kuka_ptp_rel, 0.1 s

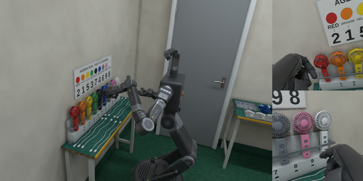R joints -14 11 0 129 -9 -46 65, 440 -245 156, 67 34 -66, 67 -66 34, 72, tips 15 -12 123, 15 106 124, 6 44 74, -10 40 66, -21 39 60. L joints 15 68 22 135 64 -88 59, 389 351 402, 35 -25 -90, -91 -34 -25, 15, tips 17 -25 106, 18 -67 108, 6 -44 75, -10 -40 66, -21 -39 59. Torso joints 351. Base. Camera -197 1569 1023, 28 -88 -38, -94 -33 7

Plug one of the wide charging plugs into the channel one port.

R: GRIP(71.8)
L: PTP_REL {A1 -3.04, A2 -3.59, A3 -1.77, A4 1.87, A5 -6.37, A6 1.84, A7 1.91}
L: GRIP(10.0)
L: SET_thumb({thumb_x -0.2, thumb_y -4.7, thumb_z -1.8})
L: SET_index({index_x 0.5, index_y 4.9, index_z -2.0})
L: SET_middle({middle_x 0.0, middle_y 0.0, middle_z -1.8})
L: SET_ring({ring_x 0.0, ring_y 0.1, ring_z -1.6})
L: SET_little({little_x 0.0, little_y -0.5, little_z -1.4})
